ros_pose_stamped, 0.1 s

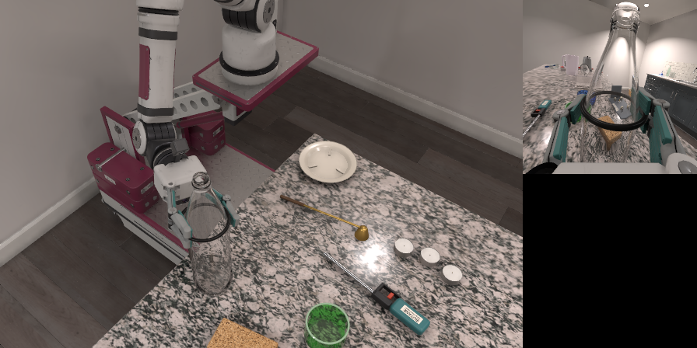R 625 -569 1106, 93 -37 -1, -37 -92 14, 75. Camera 986 -896 1752, -41 54 -74, 79 61 0
pose: {position: {x: 0.6255, y: -0.5687, z: 1.1063}, orientation: {x: 0.704, y: -0.087, z: 0.681, w: 0.182}}
gripper: {position: 0.0747}

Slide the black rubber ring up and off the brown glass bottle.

pose: {position: {x: 0.6248, y: -0.5698, z: 1.1055}, orientation: {x: 0.704, y: -0.082, z: 0.680, w: 0.187}}
gripper: {position: 0.0989}
